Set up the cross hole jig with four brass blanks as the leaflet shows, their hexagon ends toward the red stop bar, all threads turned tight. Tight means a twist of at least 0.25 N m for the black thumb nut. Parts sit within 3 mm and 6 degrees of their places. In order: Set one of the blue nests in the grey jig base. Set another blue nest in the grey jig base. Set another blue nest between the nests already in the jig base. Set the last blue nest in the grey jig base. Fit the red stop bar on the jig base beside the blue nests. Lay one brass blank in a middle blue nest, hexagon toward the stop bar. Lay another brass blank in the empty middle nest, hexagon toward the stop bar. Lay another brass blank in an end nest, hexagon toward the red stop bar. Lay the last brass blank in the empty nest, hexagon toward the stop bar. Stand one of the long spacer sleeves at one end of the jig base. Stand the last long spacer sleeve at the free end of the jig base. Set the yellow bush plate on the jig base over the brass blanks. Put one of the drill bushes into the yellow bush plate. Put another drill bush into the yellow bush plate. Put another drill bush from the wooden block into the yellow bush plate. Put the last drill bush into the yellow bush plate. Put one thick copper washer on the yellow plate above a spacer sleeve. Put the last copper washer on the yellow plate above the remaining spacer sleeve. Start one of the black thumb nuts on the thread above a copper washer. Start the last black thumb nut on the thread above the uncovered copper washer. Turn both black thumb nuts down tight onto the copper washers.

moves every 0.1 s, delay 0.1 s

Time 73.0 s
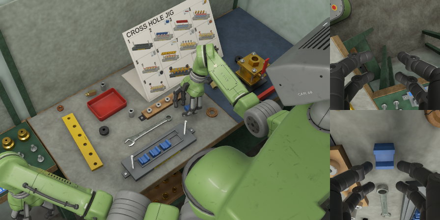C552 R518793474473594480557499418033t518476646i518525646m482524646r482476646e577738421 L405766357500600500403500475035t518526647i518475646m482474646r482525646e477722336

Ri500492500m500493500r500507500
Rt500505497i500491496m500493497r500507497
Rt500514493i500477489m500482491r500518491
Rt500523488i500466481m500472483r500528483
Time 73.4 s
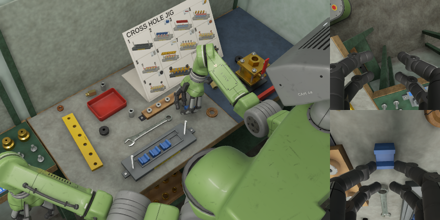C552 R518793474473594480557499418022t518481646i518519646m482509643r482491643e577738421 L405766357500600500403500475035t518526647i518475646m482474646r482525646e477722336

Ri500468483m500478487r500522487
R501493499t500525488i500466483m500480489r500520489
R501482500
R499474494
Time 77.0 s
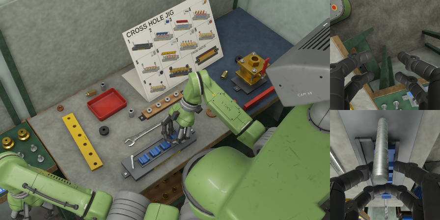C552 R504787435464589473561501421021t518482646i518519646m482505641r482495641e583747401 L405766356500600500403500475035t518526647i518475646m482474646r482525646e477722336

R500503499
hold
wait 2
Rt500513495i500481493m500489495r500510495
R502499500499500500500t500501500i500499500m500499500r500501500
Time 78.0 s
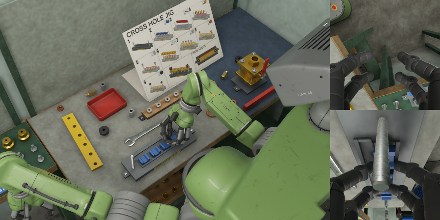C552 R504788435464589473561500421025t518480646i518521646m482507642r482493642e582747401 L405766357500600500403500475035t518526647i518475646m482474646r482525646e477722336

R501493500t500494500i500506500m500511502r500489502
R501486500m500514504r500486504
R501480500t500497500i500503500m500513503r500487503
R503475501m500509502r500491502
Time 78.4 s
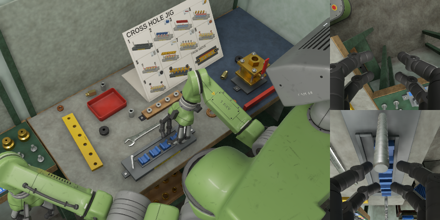C552 R504783435464589473561500421036t518474646i518526646m482520645r482480645e582746401 L405766357500600500403500475035t518526647i518475646m482474646r482525646e477722336

R512471506501500499500m500505501r500495501
R524468513503500497500m500503501r500497501
R536467520504500495500
R544470525504500494500
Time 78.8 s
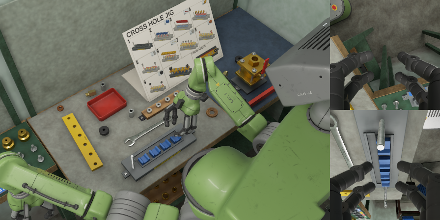C552 R511772439467591476561501421036t518474646i518526646m482525646r482476646e582742402 L405766357500600500403500475035t518526647i518475646m482474646r482525646e477722336

R550488528505500493500
R554507530505499492500
R556517531505499491500
R557518532506500491500
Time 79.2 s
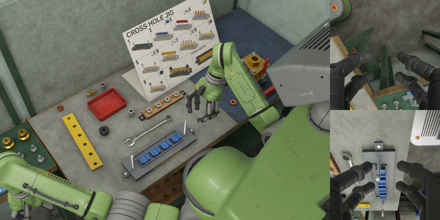C552 R535770453477596483561501421036t518474646i518526646m482525646r482475646e589735402 L405766356500600500403500475035t518526647i518475646m482474646r482525646e477722336

R557518532506500491500
R557519531506500491500
R557519531507500491500
R556519531507499492500
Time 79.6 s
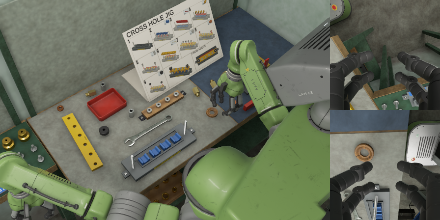C552 R556777465487599490561500421036t518474646i518526646m482525646r482475646e593734402 L405766357500600500403500475035t518526647i518475646m482474646r482525646e477722336

R552517529506499492500
R547516526505500493500
R536513519504500494500
R524509513503500496500
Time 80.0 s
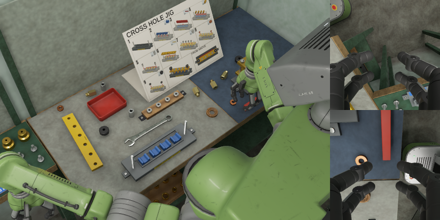C552 R578784477497600498562500421036t518474646i518526646m482525646r482475646e596737405 L405766357500600500403500475035t518526647i518475646m482474646r482525646e477722336

R512505506
R505501502501500499500
R501500499501500499500
hold
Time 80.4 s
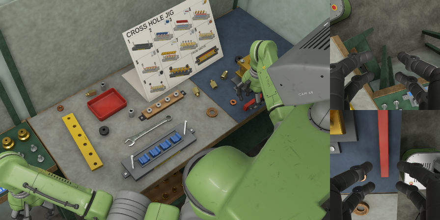C552 R582785479499600499562500421036t518474646i518526646m482525646r482475646e597737405 L405766357500600500403500475035t518526647i518475646m482474646r482525646e477722336

R501500499
hold
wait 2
R500500500
hold
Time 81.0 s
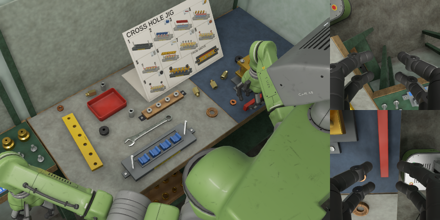C552 R581785479500600500561500421036t518474646i518526646m482525646r482475646e597737405 L405766357500600500403500475035t518526647i518475646m482474646r482525646e477722336

R501500499
hold
hold
R501505500t500504500i500496500m500496500r500504500
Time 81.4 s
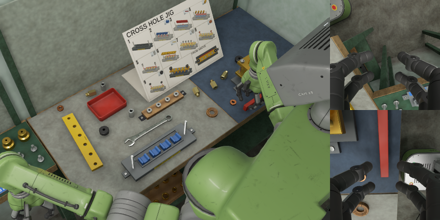C552 R581786479500600500562500421036t518474646i518526646m482525646r482475646e597738405 L405766357500600500403500475035t518526647i518475646m482474646r482525646e477722336

R501510500
R501512499t500504500i500496500
R501512499501500500500t500503499i500496499m500495499r500505499
R501510499t500510497i500485495m500484495r500515495
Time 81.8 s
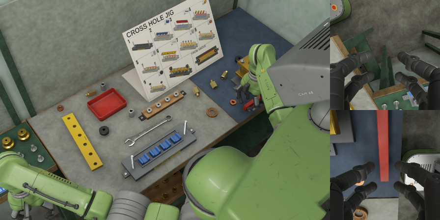C552 R582791479500600500562500421027t518479646i518522646m482521646r482480646e597740404 L405766357500600500403500475035t518526647i518475646m482474646r482525646e477722336

R501506499t500501500i500498500m500498500r500502500
R501503499t500497502i500503502m500505502r500495502
Rt500495502i500507503m500509503r500492503
Rm500505501
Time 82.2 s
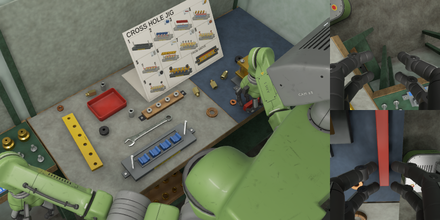C552 R582792479500600500561500421023t518480646i518519646m482518646r482482646e597741404 L405766357500600500403500475035t518526647i518475646m482474646r482525646e477722336

Rr500498500
Rt500503500i500497500m500496500r500504500
Rt500505500i500495500m500495500r500506500
Rt500505500i500495500m500495500
Rt500505500i500495500m500495500r500506500
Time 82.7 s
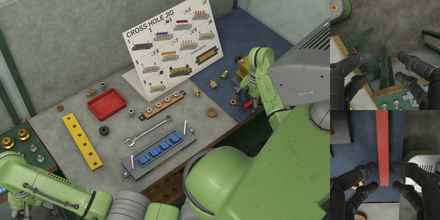C552 R582792479500600500562500421019t518483647i518518647m482518647r482483647e597741404 L405766357500600500403500475035t518526647i518475646m482474646r482525646e477722336

Rt500505500i500495500m500495500r500506500
Rt500500499i500495500m500495500r500506500
Rt500499500i500498500m500494500r500501500
Rt500506498i500493497m500493497r500507497
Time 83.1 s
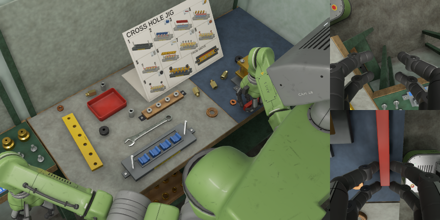C552 R581792479500600500562500421013t518485647i518514647m482513647r482487648e597741404 L405766357500600500403500475035t518526647i518475646m482474646r482525646e477722336

Rt500516494i500480490m500481490r500521489
Rt500520491i500474486m500476486r500527485
R500499500m500479489r500523488
R497499497t500517492i500475487
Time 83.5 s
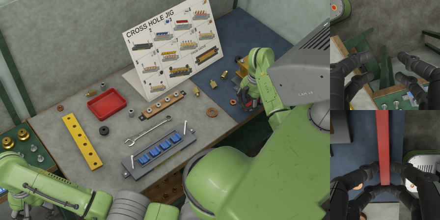C552 R581793479500600500562500421009t519487646i518512646m482505643r482495644e597741404 L405766357500600500403500475035t518526647i518475646m482474646r482525646e477722336

R492499492
R485499486t499518491i500473486m500481490r500520489
R480499482t499521489i500470483m500478487r500523486
R478499480t499523488i500467481m500475485r500526484
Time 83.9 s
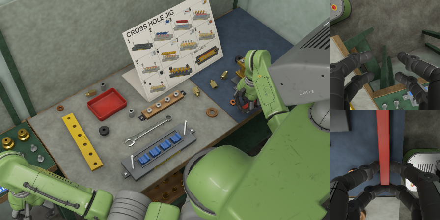C552 R577793475500600500562500421009t519487646i518512646m482505643r482495644e597741402 L405766357500600500403500475035t518526647i518475646m482474646r482525646e477722336

R478499481i500466480m500475484
R481499484t499523488r500527483
R486499488
R493499493
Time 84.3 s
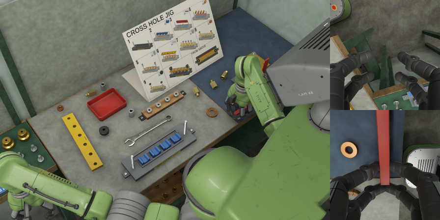C552 R568793468500600500562500421009t519488646i518512646m482505643r482495644e596742397 L405766357500600500403500475035t518526647i518475646m482474646r482525646e477722336

hold
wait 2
Rt500518491i500474486m500480489r500520488
R501498500t500506498i500490497m500493497r500507497
Rt500499500i500501500m500501500r500499500
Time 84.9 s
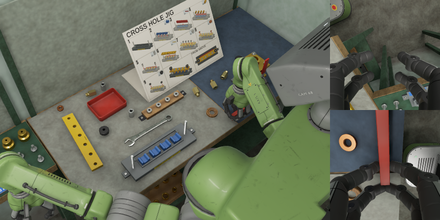C552 R567792467500600500562500421010t519487646i518512646m482505644r482495644e596742397 L405766357500600500403500475035t518526647i518475646m482474646r482525646e477722336

Rt500499500i500501500m500501500r500499500
Rt500499500i500501500m500502500r500499500
R502498500t500498500i500502500m500502500r500498500
R502492499t500495499i500505499m500507500r500493500
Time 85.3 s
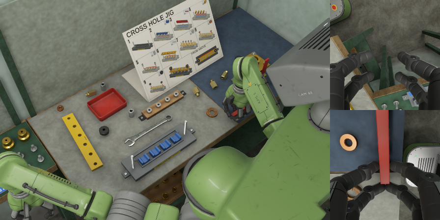C552 R567792467500600500562500421015t519484647i518515647m482508644r482493644e596742397 L405766357500600500403500475035t518526647i518475646m482474646r482525646e477722336

R503486501t500493499i500506499m500512501r500488501
R513485509500499500500t500496500i500505500m500511502r500487502
R524488518r500492502
R531490524
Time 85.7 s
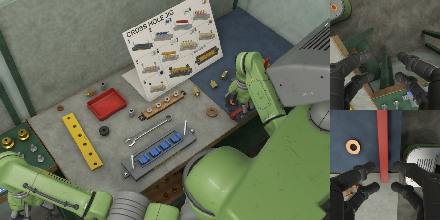C552 R570787470500600500562500422026t519479646i518520646m482519645r482481646e596740398 L405766357500600500403500475035t518526647i518475646m482474646r482525646e477722336

R532493525
R526498520m500501501
R518502513500499500500
R509502506
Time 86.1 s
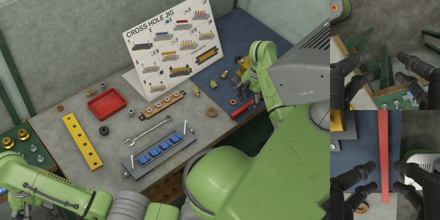C552 R582785479500600500562500422026t519479646i518521646m482521646r482479646e597737405 L405766357500600500403500475035t518526647i518475646m482474646r482525646e477722336

R503500501500500500500
hold
hold
hold
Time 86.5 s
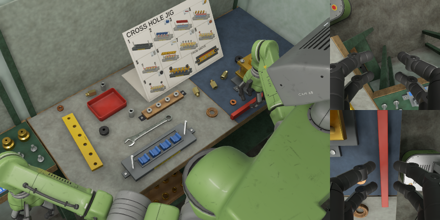C552 R583786480500600499563500422026t519479646i518521646m482521647r482479646e597737406 L405766357500600500403500475035t518526647i518475646m482474646r482525646e477722336

hold
R501505500
R501510500
R501513500
R501512500501501500500
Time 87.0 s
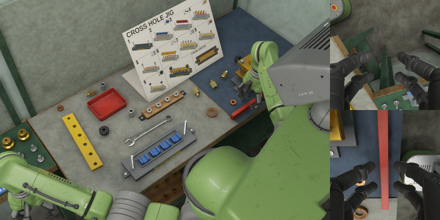C552 R583789480500600499563500422026t519479646i518521646m482521647r482479646e597739406 L405766357500600500403500475035t518526647i518475646m482474646r482525646e477722336

R501509500
R501506500
hold
hold
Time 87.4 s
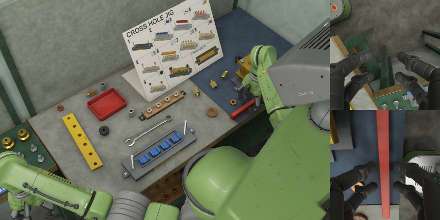C552 R583792481500600500562500421026t519479646i518521646m482521647r482479646e597740405 L405766357500600500403500475035t518526647i518475646m482474646r482525646e477722336

hold
Rt500505500i500495500m500494500r500505500
Rt500511500i500490500m500489500r500510500
Rt500505498i500491497m500491497r500508497
Rt500501500i500499500m500498500r500501500
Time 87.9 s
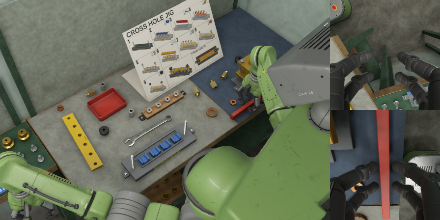C552 R583792481500600500562500422017t519484647i518517647m482516647r482483647e597740405 L405766357500600500403500475035t518526647i518475646m482474646r482525646e477722336

Rt500505498i500494498m500493497r500506498
Rt500515494i500481492m500480491r500520492
Rt500523489i500469483m500468482r500531483
Rt500524488i500467481m500466480r500533481
R501495500
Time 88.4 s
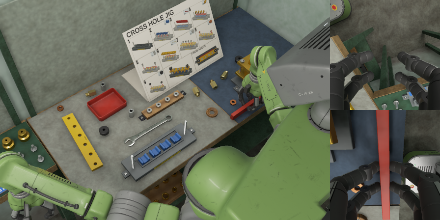C552 R583792481500600500562500422009t519488646i518512645m482512646r482488645e597740405 L405766357500600500403500475035t518526647i518475646m482474646r482525646e477722336

R501487500
R496475499
R488466498
R479454497
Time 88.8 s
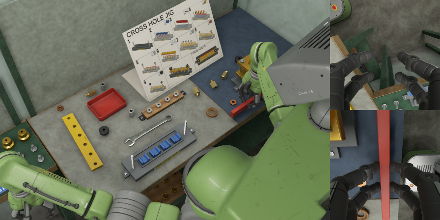C552 R582786480500600500562500421009t519488646i518512646m482512646r482488645e597739405 L405766357500600500403500475035t518526647i518475646m482474646r482525646e477722336

R473445496500500499500
R464450494
R453467491
R445485487501500500500
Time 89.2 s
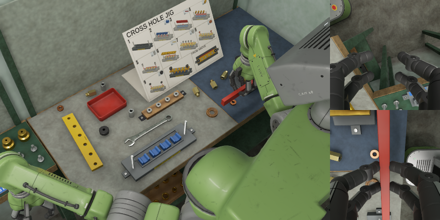C552 R569767479501600501562500421009t519488646i518512646m482512646r482488645e593729409 L405766357500600500403500475035t518526647i518475646m482474646r482525646e477722336

R441498483501500499500
R441504479
R442506476501500500500
R443505473
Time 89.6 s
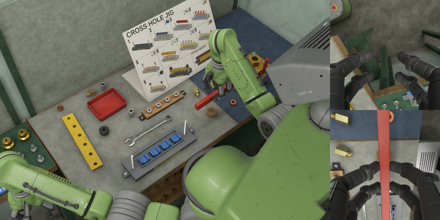C552 R540768470503600502562500421009t519488646i518512646m482512646r482488645e582729410 L405766357500600500403500475035t518526647i518475646m482474646r482525646e477722336

R444505469501500500500
R446506466
R448506463
R451508460501501500500
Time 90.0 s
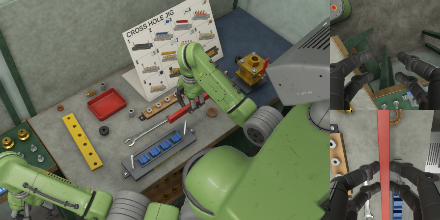C552 R516771457504600503562500421009t519488646i518512646m482512646r482488645e571731408 L405766357500600500403500475035t518526647i518475646m482474646r482525646e477722336

R454512459
R459515459
R465516462500500501500
R473514468500500500500
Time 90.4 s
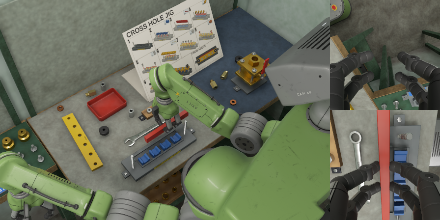C552 R499777441505600504561500421009t519488646i518512646m482512646r482488645e563733405 L405766357500600500403500475035t518526647i518475646m482474646r482525646e477722336

R481509477
R490504486
hold
hold
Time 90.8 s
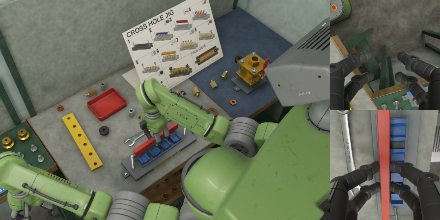C552 R491781433506600504561500421009t519488646i518512646m482512646r482488645e558735402 L405766357500600500403500475035t518526647i518475646m482474646r482525646e477722336

R502497500
hold
hold
R502498500501499501500
R502500500
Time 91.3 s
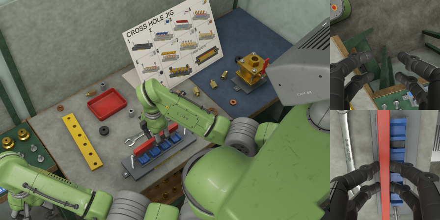C552 R491781433505600504561500421009t519488646i518512646m482512646r482488645e559736401 L405766357500600500403500475035t518526647i518475646m482474646r482525646e477722336

R502506500
R502511500
R502510500
R501506499
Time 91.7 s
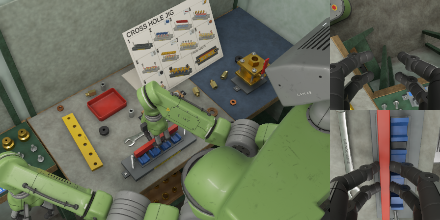C552 R492785433505600505562501421009t519488646i518512646m482512646r482487645e559737401 L405766357500600500403500475035t518526647i518475646m482474646r482525646e477722336

R499502498
R498500497
R499499498499500501500
R500499498499500502500
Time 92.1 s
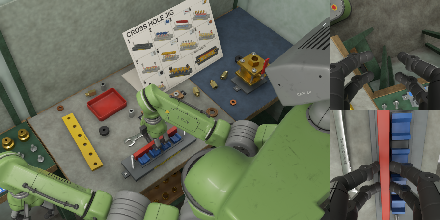C552 R491787433505600504562501421009t519488646i518512646m482512646r482488645e559738401 L405766357500600500403500475035t518526647i518475646m482474646r482525646e477722336

R501499499498500503500
R501499499498500503500
R502499500498500503500
R502499500
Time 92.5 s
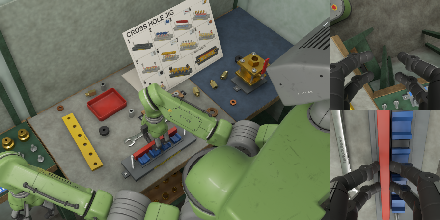C552 R491788433501600502562501421009t519488646i518512645m482512646r482488646e560739401 L405766357500600500403500475035t518526647i518475646m482474646r482525646e477722336

R502499500
hold
hold
R502501500t500512494i500483492m500482492r500518492
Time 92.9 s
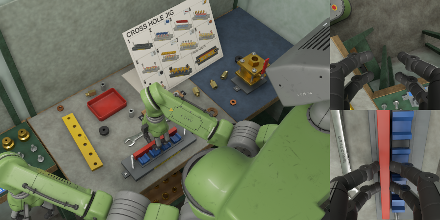C552 R491788433500600501562501421009t519488646i518512645m482512646r482487646e561739401 L405766356500600500403500475035t518526647i518475646m482474646r482525646e477722336

R502500500t501500500i500499500m500499500r500501500
Rt500499500i500501500m500501500r500499500
Rt500499500i500501500m500502500r500499500
Rt499499499i500502500m500502500r500499499
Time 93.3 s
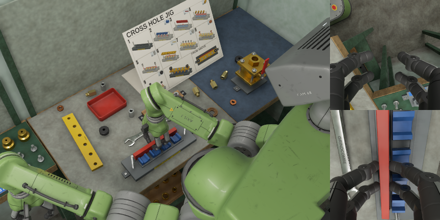C552 R491788433500600501562501421013t519485646i518513646m482513646r482485647e561740401 L405766357500600500403500475035t518526647i518475646m482474646r482525646e477722336

R502499499t500498499i500503500m500503500r500499499
Rm500504500r500498499
R501499500t500499500i500503500
R501499500m500503500r500499500
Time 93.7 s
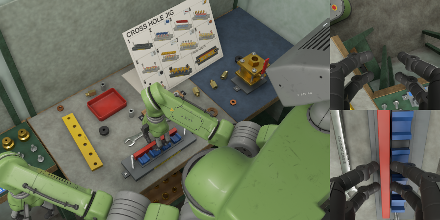C552 R491788433500600501562501421017t519483645i518516646m482516646r482483645e561740401 L405766356500600500403500475035t518526647i518475646m482474646r482525646e477722336

Ri500501500m500501500
hold
hold
R501489500t500497500i500503500m500503500r500497500
R501480503500499500500t500496501r500496501
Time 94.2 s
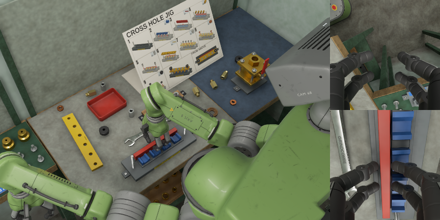C552 R491786433500600501562501421020t519482646i518518646m482518646r482482646e561739401 L405766357500600500403500475035t518526647i518475646m482474646r482525646e477722336

R503482517500493500500i500503501m500503501
R507491533499486500500i500502501
R512497548499479500500
R517501555500474500500t499499500
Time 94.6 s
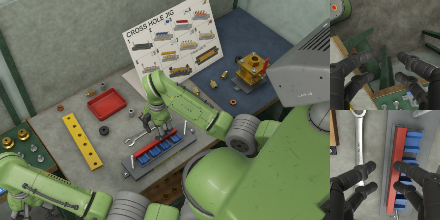C552 R493781442500600500573500431026t519479646i518521647m482521647r482479646e560736405 L405766356500600500403500475035t518526647i518475646m482474646r482525646e477722336

R523503556500471500500
R529504554500471500500
R536504550501470500500
R540504546501470501500
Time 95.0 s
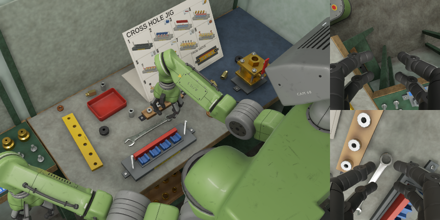C552 R503783466500600499594500467027t518478646i518521647m482521647r482479646e561732416 L405766357500600500403500475035t518526647i518475646m482474646r482525646e477722336

R546505541501471500500
R549505536501472500500
R547505529500474500500
R543507523500478500500
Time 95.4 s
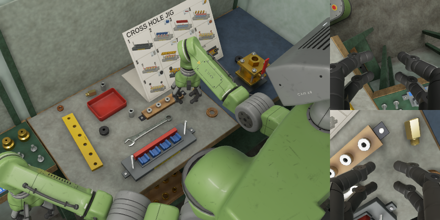C552 R522786483500600499600501509027t518478646i518521647m482521647r482479646e569731422 L405766357500600500403500475035t518526647i518475646m482474646r482525646e477722336

R532507515501484499500
R522506508501490499500
R511503503
R504501500500499500500
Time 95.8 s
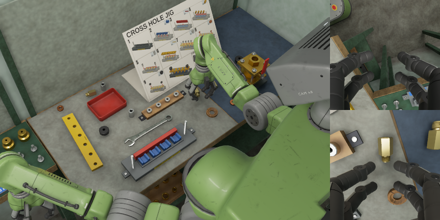C552 R535789489500600500595500530027t518478646i518521647m482521647r482479646e576732424 L405766357500600500403500475035t518526647i518475646m482474646r482525646e477722336

hold
hold
R500504500
R501510499
R501512499
